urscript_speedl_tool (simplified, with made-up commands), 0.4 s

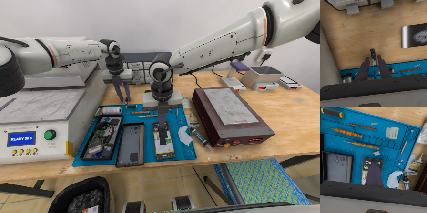R 6 392 272, 0 100 0, 99 0 13, 0. L -193 399 447, 1 100 0, 100 -1 7, 29. Base. Head -5 46. Camera 418, 0 72 70, 100 0 0

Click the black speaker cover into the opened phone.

right: speedl(in_tool([0.000, 0.000, 0.008, 0.00, 0.00, 0.00]), a=5)
right: rq_move(255)
left: speedl(in_tool([0.000, 0.000, 0.000, 0.00, 0.00, 0.00]), a=5)
left: rq_move(197)
set_base([0.000, 0.000, 0.000])
set_head([0.00, 0.00])
